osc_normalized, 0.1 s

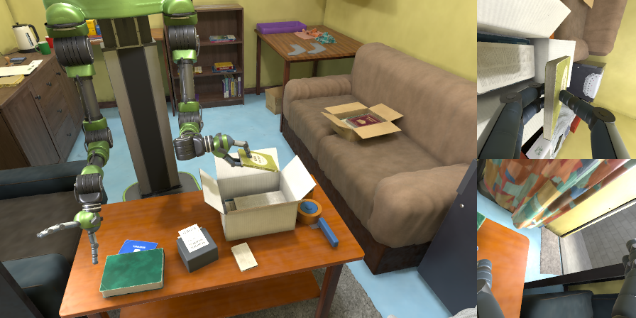R 658 -385 152, 68 -66 -32, -13 -55 83, 126, tips 0 -101 129, 12 100 130, -12 99 131. L 627 280 313, 20 79 -58, 15 56 82, 5, tips 0 11 143, 12 -12 145, -12 -11 145. Base. Camera 1460 -109 956, -75 32 -58, 40 92 -2

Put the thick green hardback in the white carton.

[0.008, 0.016, 0.000, -0.061, 0.014, 0.077, -1.00, 0.000, 0.000, 0.000, 0.000, 0.000, 0.000, 0.000, 0.000, 0.000, 0.018, 0.025, -0.018, -0.001, 0.002, 0.015, 1.00, 0.000, 0.000, 0.000, 0.000, 0.000, 0.000, 0.000, 0.000, 0.000, 0.000, 0.000, 0.000]
